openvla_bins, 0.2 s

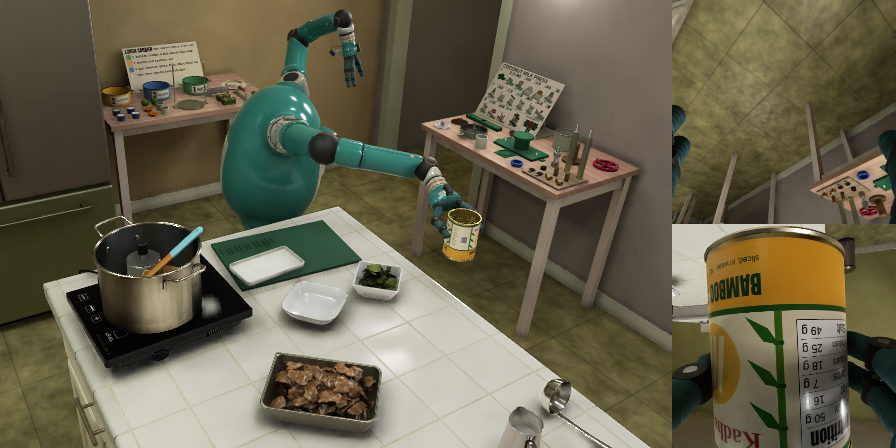R 338 18 1777, 33 75 -58, 93 -13 35, 77, tips 0 -50 145, 12 44 147, -12 44 147. L 82 -582 2650, 24 89 40, 30 -46 84, 126, tips 0 75 145, 12 -74 146, -12 -74 146. Base. Camera 1115, 6 -87 -50

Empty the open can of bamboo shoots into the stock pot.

120 164 124 127 135 132 126 128 128 128 128 128 128 128 128 128 128 128 128 128 128 128 255 128 128 128 128 128 128 128 128 128 128 128 128
